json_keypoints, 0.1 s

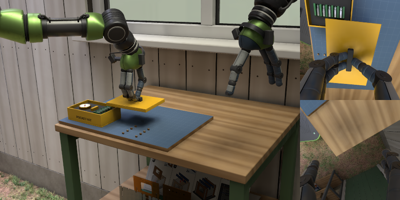R 644 -187 989, 0 0 -100, 100 0 0, 126, tips 0 -75 146, 12 74 147, -12 74 147. L 499 170 898, 2 -1 -100, 90 44 2, 6, tips 0 11 145, 12 -12 146, -12 -12 146. Base. Camera 9 -823 1237, 46 84 -31, 87 -49 -4
{"right": {"points": [644.1, -187.2, 1109.4, 570.6, -187.1, 989.6, 716.7, -187.1, 989.1], "thumb": [0.0, -74.8, 145.6], "index": [11.5, 73.6, 146.7], "middle": [-11.5, 73.6, 146.7]}, "left": {"points": [496.5, 170.5, 1017.7, 511.1, 175.4, 898.0, 487.7, 163.9, 897.5], "thumb": [0.0, 10.9, 144.6], "index": [11.5, -12.2, 146.3], "middle": [-11.5, -12.3, 146.3]}, "base": [0.0, 0.0, 0.000]}

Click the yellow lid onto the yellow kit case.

{"right": {"points": [644.3, -187.4, 1109.3, 570.9, -187.3, 989.6, 717.0, -187.3, 989.1]}, "left": {"points": [441.3, 219.5, 1017.0, 454.7, 223.1, 897.4, 436.8, 214.3, 896.8], "thumb": [0.0, -8.6, 134.2], "index": [11.5, 4.7, 139.0], "middle": [-11.5, 4.6, 138.9]}, "base": [0.0, 0.1, 0.000]}
